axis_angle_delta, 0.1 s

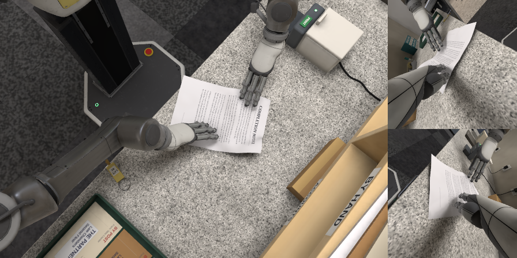R 485 -148 30, 21 -27 -94, 28 94 -21, 40, tips 30 105 101, 29 155 105, 5 166 110, -19 156 105. L 525 204 32, 26 20 -94, -14 98 17, 39, tips 30 -105 101, 29 -155 105, 4 -166 110, -19 -156 105. Camera 623 -233 953, -15 17 -97, 75 66 -1

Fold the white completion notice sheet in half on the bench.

right position: 1.4 0.1 -0.1; rotation: 0.20 -0.20 0.96 1.6; gripper: 4.0; index: 0.0 0.1 -0.1; middle: 0.0 -0.1 0.1
left position: 0.0 0.0 -1.1; rotation: 0.23 -0.29 0.93 0.5; gripper: 3.9; thumb: 0.0 0.1 0.0; index: 0.0 0.0 -0.1; middle: 0.0 0.0 0.0
